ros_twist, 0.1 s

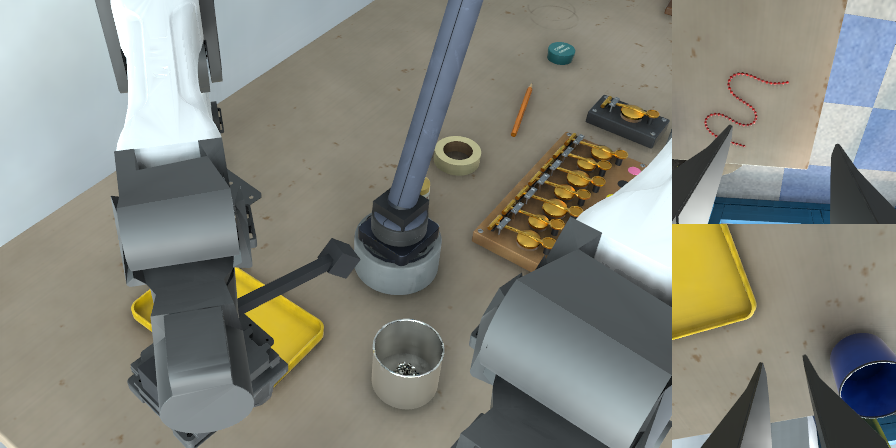R 267 51 97, 0 -5 -100, 1 100 -5, 29. L 237 315 168, -2 4 -100, -1 100 4, 75. Camera 490 359 667, -52 -48 -71, -68 73 0

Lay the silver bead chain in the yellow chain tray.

right_twist: {linear: {x: -0.061, y: 0.025, z: 0.024}, angular: {x: 0.05, y: -0.06, z: 0.51}}
right_gripper: {position: 0.029}
left_twist: {linear: {x: 0.000, y: 0.000, z: 0.000}, angular: {x: 0.00, y: 0.00, z: 0.00}}
left_gripper: {position: 0.075}
